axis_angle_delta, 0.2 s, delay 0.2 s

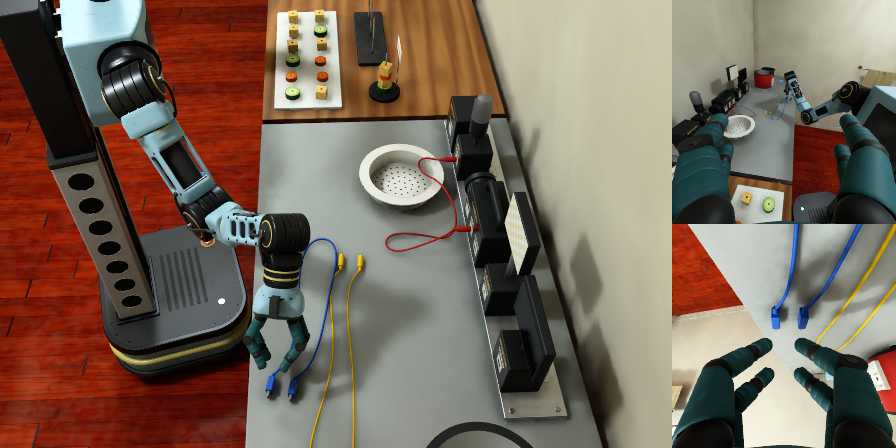R 209 -740 943, -27 -58 -77, 90 -43 1, 22, tips 19 -19 131, 19 19 131, -19 19 131, -19 -19 131. L 431 64 1239, -18 -96 -22, -98 16 11, 112, tips 19 66 131, 19 -66 131, -19 -66 131, -19 66 131. Base. Camera 149 -1308 1981, 18 61 -77, 96 -29 0

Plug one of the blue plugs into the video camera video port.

right position: -0.1 -0.3 -0.2; rotation: -0.44 0.22 -0.87 0.7; gripper: 2.2; thumb: 0.0 0.0 0.0; index: 0.0 0.0 0.0; middle: 0.0 0.0 0.0; ring: 0.0 0.0 0.0
left position: 0.0 0.0 0.0
base: 0.0 0.0 0.0
